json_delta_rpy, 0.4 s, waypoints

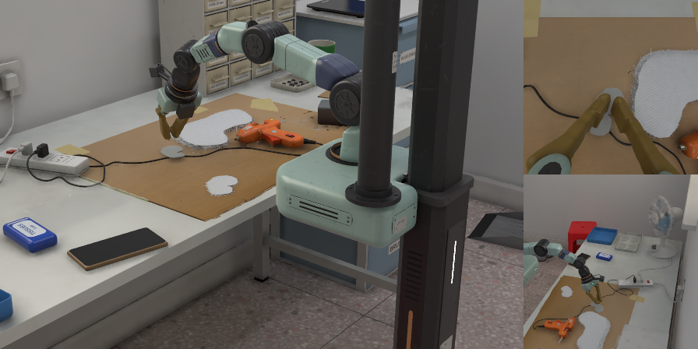R 570 -34 50, 47 -17 -87, -34 -94 0, 4. Camera -730 1245 693, 58 -72 -38, -78 -63 0

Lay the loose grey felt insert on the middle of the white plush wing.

{"arm": {"position": {"x": 4.6, "y": -0.3, "z": -18.7}, "rotation": {"roll": 0.0, "pitch": -0.1, "yaw": 0.2}, "grip": 0.28}}
